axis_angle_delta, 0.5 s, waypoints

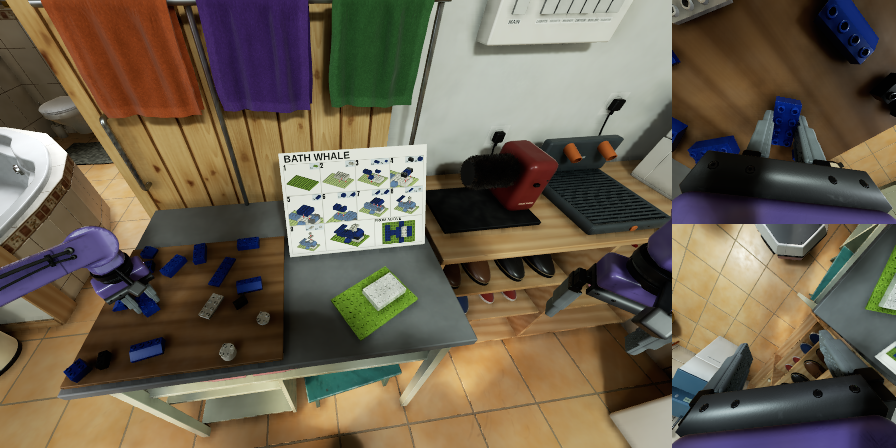R 351 -376 237, 0 0 -100, 50 86 0, 94. L 437 503 36, 0 0 -100, -78 63 0, 30. Base. Camera 132 6 639, 71 5 -70, 7 -100 0

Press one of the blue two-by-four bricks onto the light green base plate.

right position: 0.0 0.0 0.0
left position: 0.4 -5.9 4.7; rotation: -0.01 -0.02 -1.00 11.8; gripper: 0.0
base: 0.0 0.0 0.0
